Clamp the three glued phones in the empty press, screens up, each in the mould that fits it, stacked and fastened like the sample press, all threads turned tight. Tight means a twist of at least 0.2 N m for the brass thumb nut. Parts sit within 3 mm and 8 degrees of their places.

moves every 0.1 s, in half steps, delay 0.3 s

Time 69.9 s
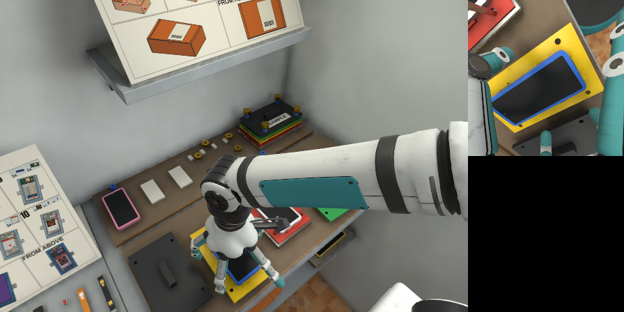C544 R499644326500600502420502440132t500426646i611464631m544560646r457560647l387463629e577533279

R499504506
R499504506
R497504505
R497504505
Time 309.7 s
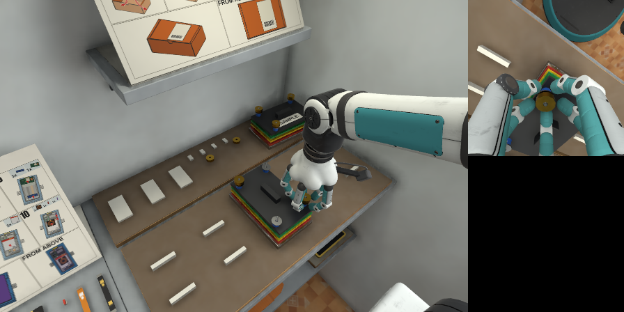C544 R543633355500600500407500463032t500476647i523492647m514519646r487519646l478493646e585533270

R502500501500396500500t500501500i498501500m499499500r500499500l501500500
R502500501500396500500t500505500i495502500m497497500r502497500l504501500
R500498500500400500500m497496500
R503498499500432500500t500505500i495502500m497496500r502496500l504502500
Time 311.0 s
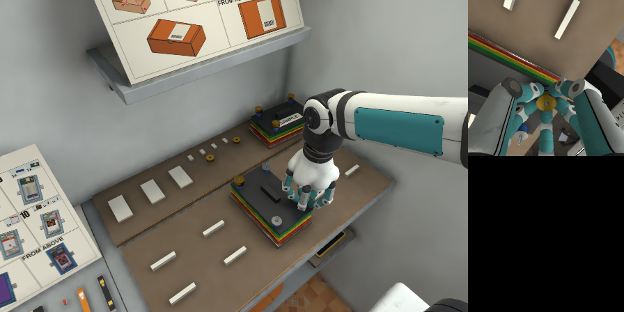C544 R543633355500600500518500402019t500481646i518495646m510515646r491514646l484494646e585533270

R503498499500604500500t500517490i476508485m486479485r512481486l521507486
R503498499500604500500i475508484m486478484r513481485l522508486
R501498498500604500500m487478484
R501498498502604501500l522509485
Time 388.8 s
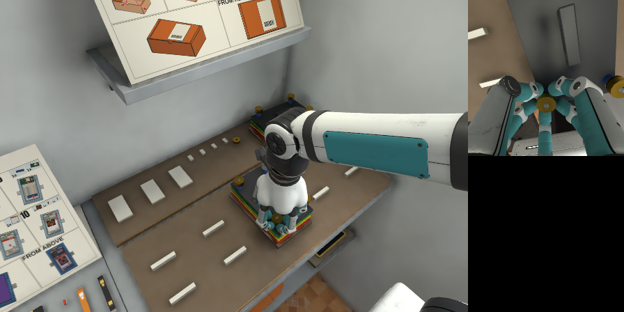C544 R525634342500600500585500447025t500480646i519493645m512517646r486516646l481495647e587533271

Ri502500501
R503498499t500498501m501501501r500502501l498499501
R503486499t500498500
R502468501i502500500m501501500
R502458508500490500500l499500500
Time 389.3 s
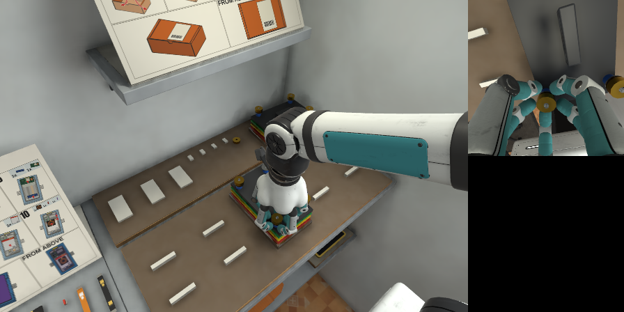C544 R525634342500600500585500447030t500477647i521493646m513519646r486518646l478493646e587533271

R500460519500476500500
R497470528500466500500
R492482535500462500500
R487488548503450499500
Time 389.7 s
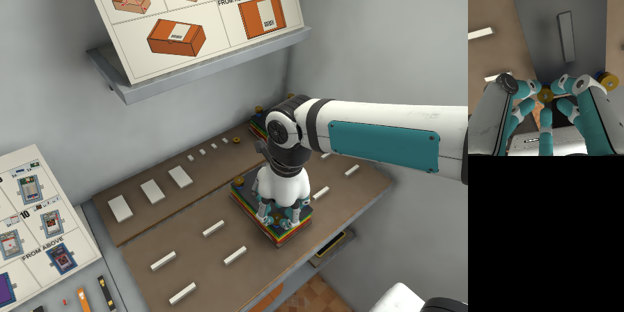C544 R525627343500600500587500451032t500476646i523493646m514520646r486519647l477492647e588533270

R481492566506434501500
R475496579508422502500
R475498583509420501500
R470504587510420499500
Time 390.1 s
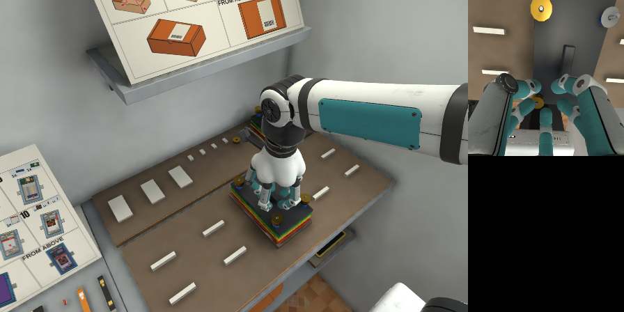C544 R522624352500600501599500484032t500476646i524493646m514520646r486519647l477493647e584533274

R463512587511418497500
R459528590513422498500
R458544591515426498500
R460552588518430497500
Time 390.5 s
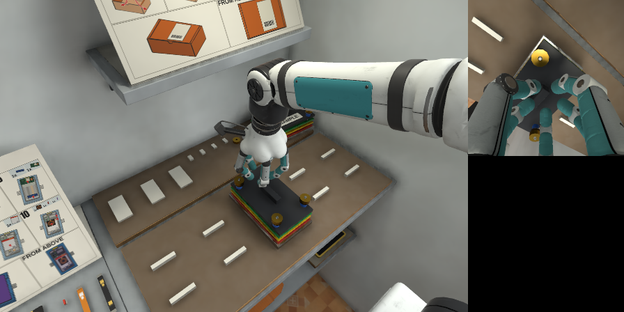C544 R515624370498600506590499543032t500476646i524493646m514520646r486519647l477493647e576534285

R465556580519434495500
R475546567518444494500
R486530553513456494500
R494518543510462495500
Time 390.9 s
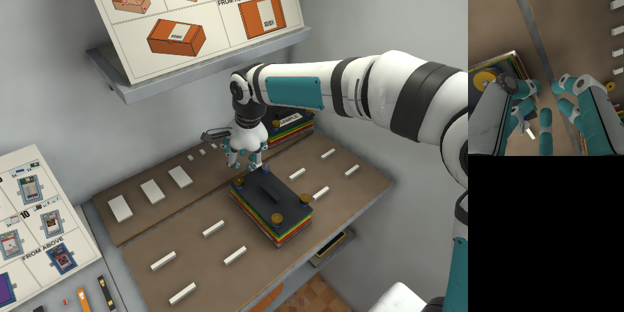C544 R506634390495599515555490583033t500476646i524493646m514520646r486519647l477493647e566538300

R500514542508462495500
R501518559509452494500
R503524582510438492500
R502524595508430491500
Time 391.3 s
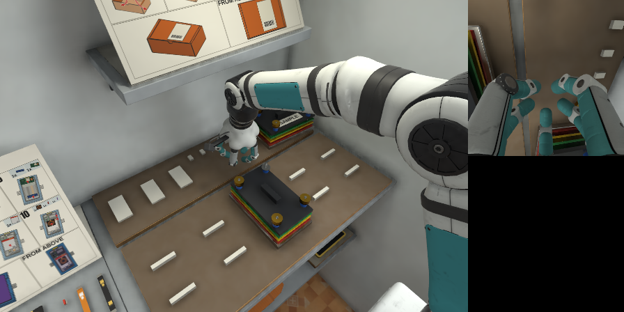C544 R503641402493597521523481595033t500476646i524493646m514520646r486519647l477493647e560542309

R504518596505430489500
R503510579503442488500
R501500555499460490500
R499496528497478493500
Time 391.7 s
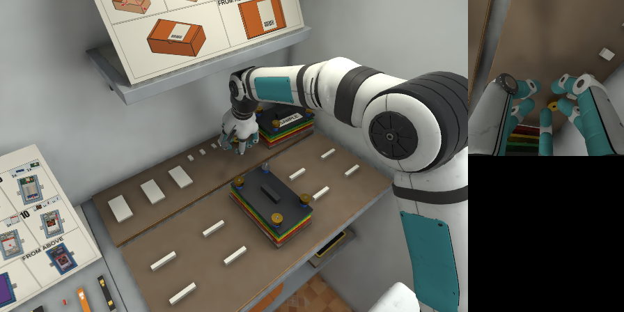C544 R503646420489597522477476594033t500475646i524493646m514520646r486519647l477493647e557549320

hold
hold
hold
hold
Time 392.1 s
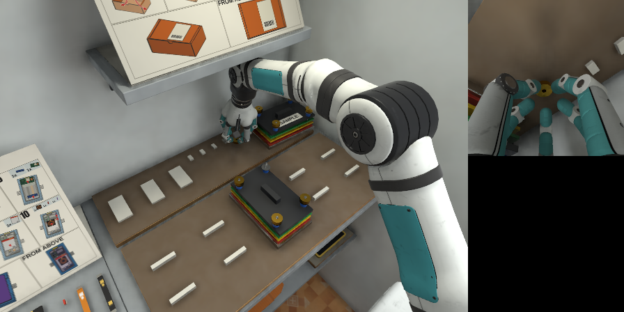C544 R503647430490598518451480585033t500475646i524493646m514520646r486519647l477493647e554558331

hold
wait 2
R503508499493500496500
R502518501484500492500
R501526503477500488500
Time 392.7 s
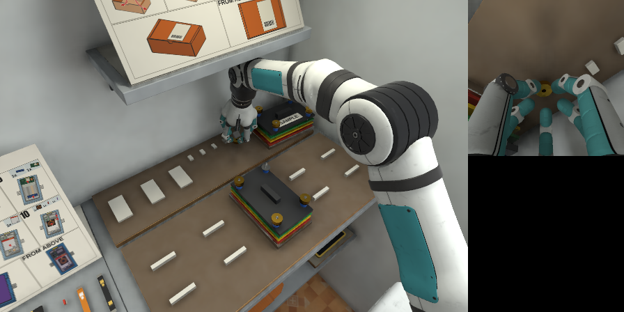C544 R503647430490598518452479585033t500475646i524493646m514520646r486519647l477493647e554558331

R501522503473500486500t500501500i499500500m499499500r501498499l502501499
R500512500482502491500t500505500i496501500m497496500r503496499l505502499
Rr503496500l505501500
R502498497500500500500t500505500i496501500m497496500r503497500l504501500
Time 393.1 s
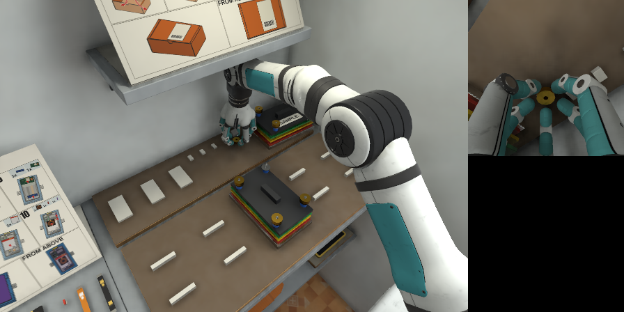C544 R503651430499600503451497587032t500476646i524493646m514520646r486519647l477493647e550569340

Rt500505500i496501500m497496500r503497500l504501500
Rt500505500i496501500m497496500r500499500l505502500
Rt500501500i499500500m499499500r501499500l501500500
Rt500505497i494502497m495493496r505493496l507502496
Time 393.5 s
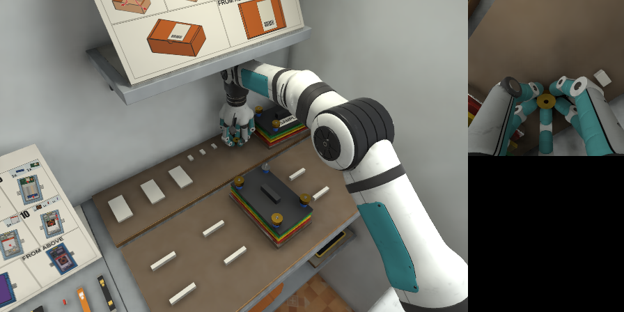C544 R503652430500600500451500587023t500481647i520494646m511516647r488516647l481494647e549571341

Rt500510494i487504492m491488491r509487491l514504491
Rt500513492i483506489m489484488r512484488l518506488
R503496499502500501500r511485490l517505490
R503484499515500507500i485506491r511486491
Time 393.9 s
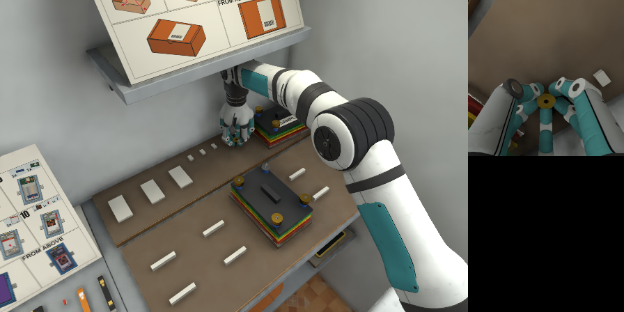C544 R503652430500600500451500587021t500482647i518494646m511515647r489515647l483495647e549571341

R503472495525498513500m489486490l516504491
R505468484527492514500r511486490
R507478476524484510500
R510486461520468503500
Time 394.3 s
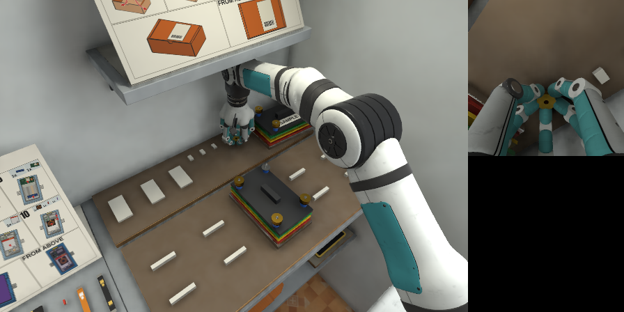C544 R503650431497600507451492587019t500483646i517494645m510514646r489514646l483495646e550568339

R515490448512458496500
R515490453507460493500
R513488463502466492500
R515484457501460491500
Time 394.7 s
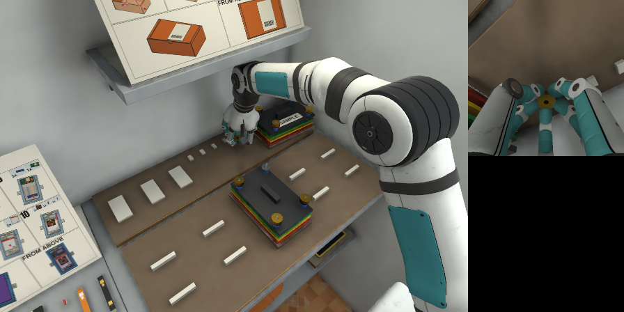C544 R504646424489597521438476574019t500483646i517494645m510514646r489514646l483495646e556554327

R520478444502448489500
R524468430504438486500
R526458424504430486500r512487490l516503491
R526450424501426484500
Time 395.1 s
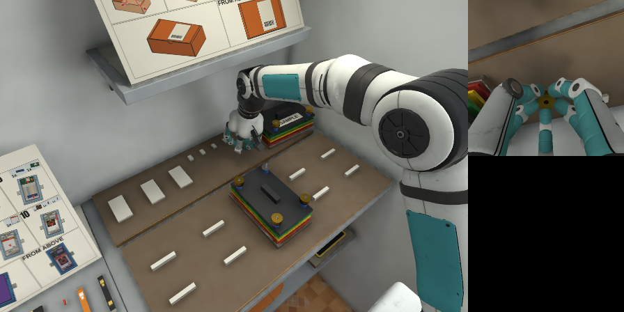C544 R507643413488597520414480546019t500483646i517494645m510514646r489514646l483495646e561546316

R524446428496428483500
R518448436490434482500
R515454446487440483500
R515468460488454485500
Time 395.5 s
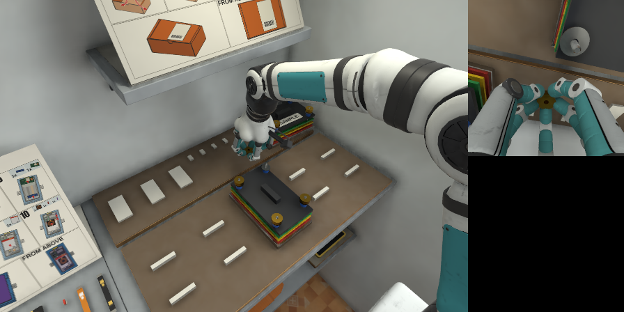C544 R512635399489598517401489501019t500483646i517494645m510514646r489514646l484495646e566540306

R518482471488468488500
R518494474489476491500
R519498477491478492500
R514498485493486496500
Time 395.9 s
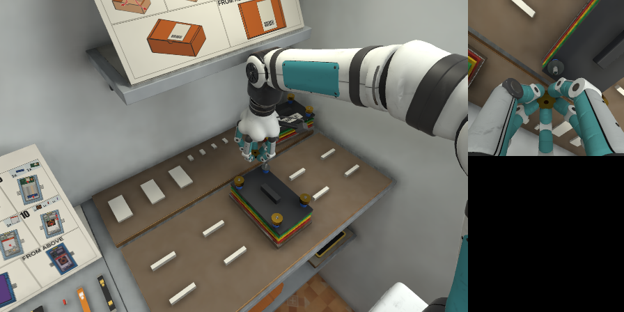C544 R515627388496600506407498463019t500483646i517494645m510514646r489514646l484495646e569537299

hold
hold
R520502498
R534504498
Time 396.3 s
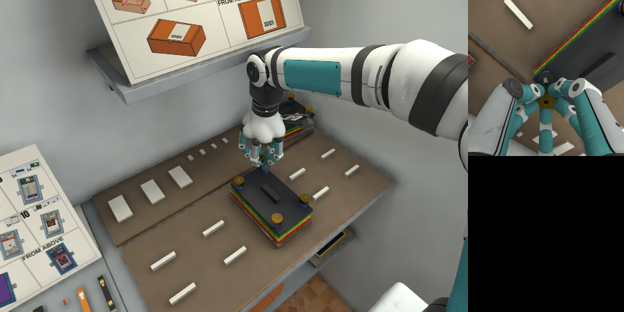C544 R518626383500600500413500451019t500483646i517494645m510514646r489514646l484495646e569537299

R527504498500500500500
R510504499
R500506500
R498504499m490485490r513487490
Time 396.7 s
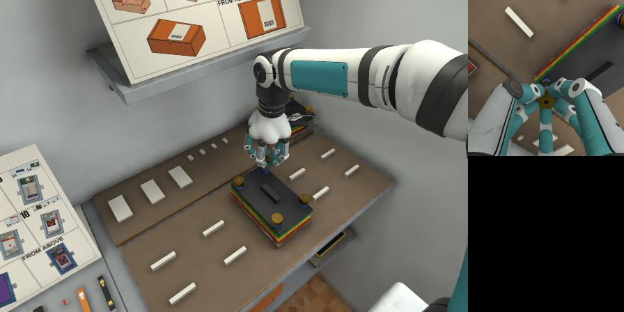C544 R523627383500600500413500451019t500483646i517494645m510514646r489514646l484495646e571537298

R498504499
R500504500
R503504499
R504504498
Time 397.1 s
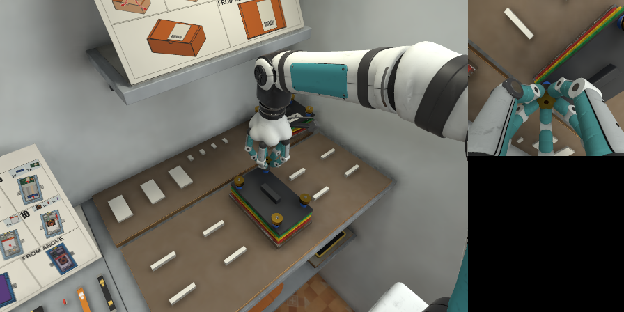C544 R522629383500600500413500451019t500483646i517494645m510514646r490514646l484495646e570537298

R504504498
R503502499
hold
Ri486507492l516502491
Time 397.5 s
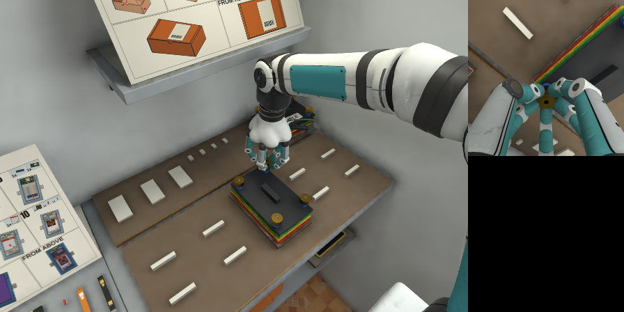C544 R522630383500600500413500451019t500483646i517494645m511514646r490514646l484495646e570537299

R503498499
hold
hold
R503506499t500514492i482508489m487483487r514484487l519504489
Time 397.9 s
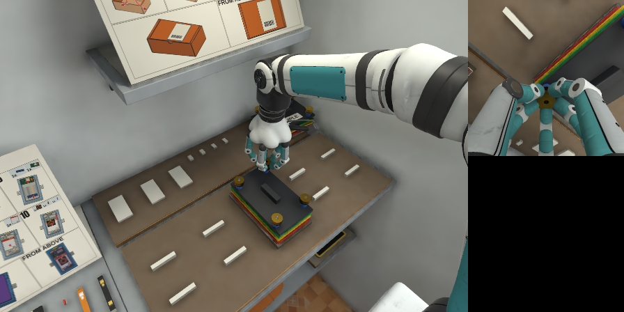C544 R522630383500600500413500451019t500483646i518494646m511514646r490514646l484495646e570537299

R503512499t500516491i479508487m485481484r516482485l522505486
Rt500516490i479509486m485480483r516481484l523505485
R503502499500506500500
R503504499500542500500m485480484
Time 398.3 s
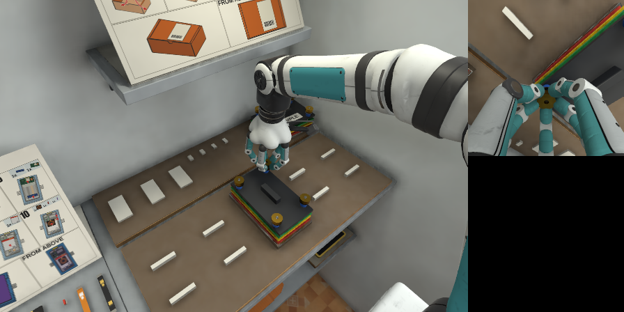C544 R522631383500600500413500451019t500483646i518495646m510514646r490514646l484495646e570537299

R503506499500582500500
R503506499500600500500
R503506499500602500500
R503506499500602500500
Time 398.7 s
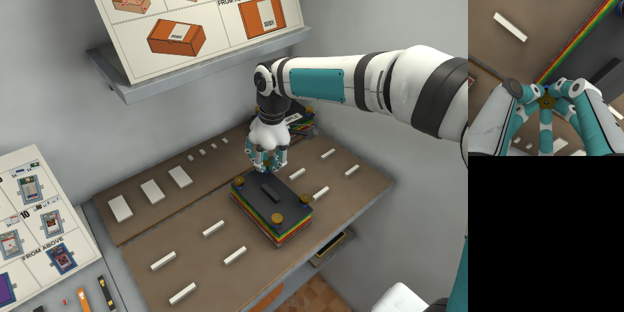C544 R522632383500600500404500471018t500483646i518494645m511514646r490514646l484495645e570537299

R503506499500604500500
R503506499500604500500
R503506499500604500500
R503506499500604500500
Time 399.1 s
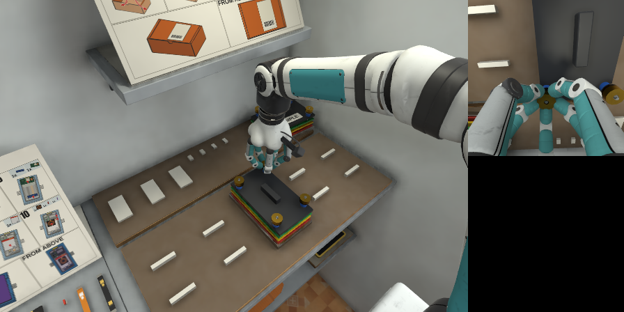C544 R522632383500600500410500545018t500483646i518494645m511514646r490514646l484495645e570537299

R503506499500604500500m484481484r516482485l522504486
R503506499500602500500
R502506501500602500500
R502504501500604500500
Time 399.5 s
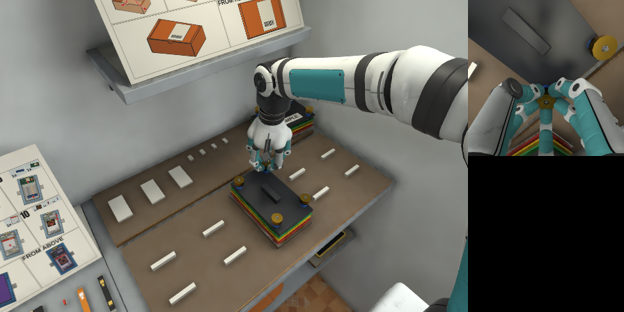C544 R522632383500600500467500594018t500483646i518494645m511514646r490514646l484495645e570537299

R502504501500608500500
R502504501500608500500
R502504501500608500500
R502502501500608500500
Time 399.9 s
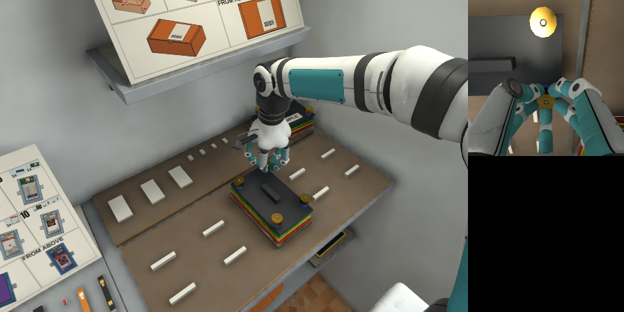C544 R522632383500600500542500591018t500483646i517494645m510514646r490514646l484495645e570537299

R503502499502608501500
R503502499502610501500
R503502502500610500500
R503502502500608500500t500509495i488505493m491489492r510490492l513502493
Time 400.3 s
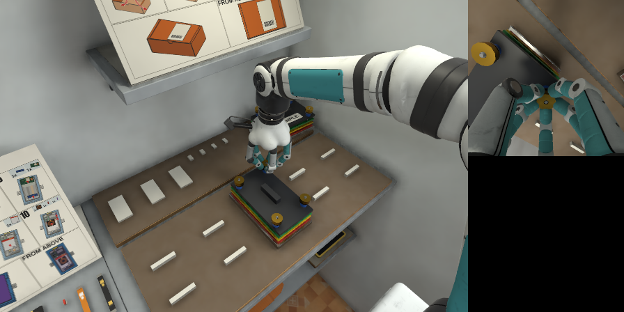C544 R522632383500600500597500523018t500483646i517495645m510514646r490514646l484495645e570537299

R504502500500608500500t500501500i499500500m499499500r501499500l502500500
R503502499500588500500t500499500i501500500m501500500r500501500l499500500
R503502499500546500500m500501500
R503504499500514500500t500499499i501500499m500500499r500500499
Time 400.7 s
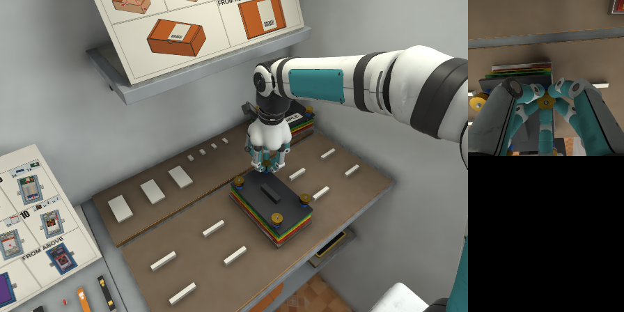C544 R522632383500600500584500445020t500482646i518494646m510514646r489514646l483495646e570537299

Rm500501499r500500499l500499499
Rt500497500i503499500m501502500r499502500l498498500
Rt500497500l498498499
R503498499500480500500t500498500i502500500m501502500r499502500
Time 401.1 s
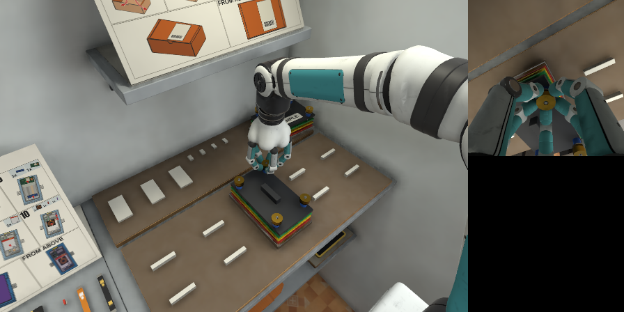C544 R522632383500600500571500429023t500481646i519494645m511515646r488516646l481495646e570537299

R503498499500440500500i500501500r499501500l499500500
R503498499500410500500t500499501i500500501m501502500r499501500l499500501
R503498499500398500500l498500501
R503498499500396500500i501499501m501501501
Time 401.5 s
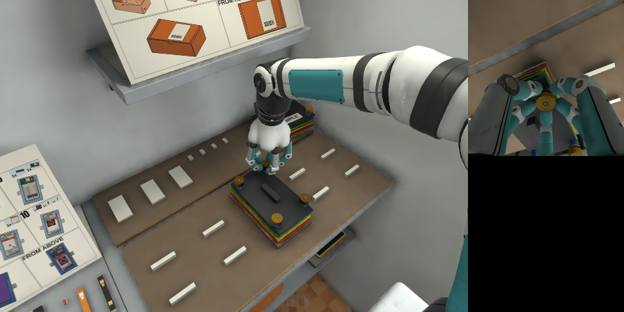C544 R522632383500600500579500438027t500478646i522493645m512517646r487518646l480493645e570537299

R503498499500396500500t500499500r499501500
R501498498499396502500
R501498498499396502500
R503500499500398500500
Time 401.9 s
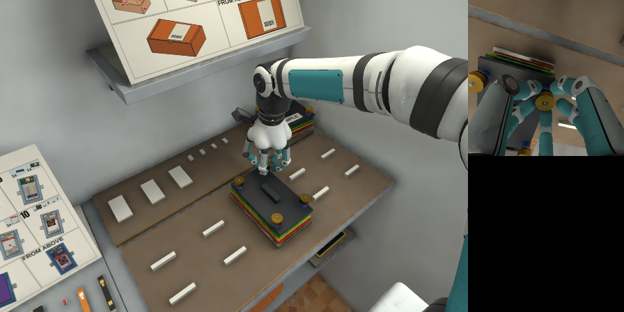C544 R523633383501600500598499519030t500477647i522493646m514519647r487518646l478493646e570537299

R503500499500398500500
R503498499500396500500
R503498499500396500500
R503498499500396500500
